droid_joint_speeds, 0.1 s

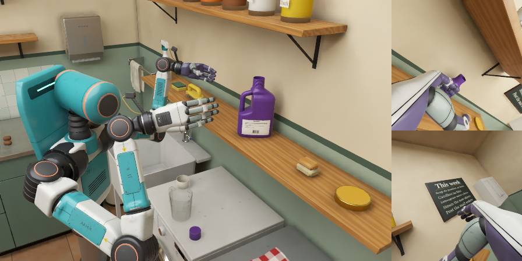R joints 68 16 -22 137 22 -88 100, 436 -12 841, 52 85 -8, 79 -44 43, 93, tips 15 -10 122, 21 103 119, 4 105 123, -13 105 119, -28 101 98. L joints 15 57 70 107 79 -93 78, 320 577 752, 79 -61 -8, -60 -79 12, 53, tips 15 -12 122, 21 -79 123, 4 -81 123, -12 -82 120, -28 -85 106. Torso joints 678. Camera 665 -872 1202, -24 86 -44, 96 27 0

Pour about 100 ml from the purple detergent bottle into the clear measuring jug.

[0.01, -0.02, -0.03, -0.02, -0.03, 0.00, 0.00, 0.00, 0.000, 0.000, 0.000, 0.000, 0.000, 0.000, 0.000, 0.000, 0.000, 0.000, 0.000, 0.000, 0.000, 0.000, 0.000, 0.13, 0.08, -0.25, -1.11, 0.29, 0.22, -1.09, 0.48, 0.000, -0.055, -0.005, 0.000, 0.037, 0.001, 0.000, 0.016, 0.000, 0.000, 0.000, 0.000, 0.000, 0.000, 0.000, 0.000]
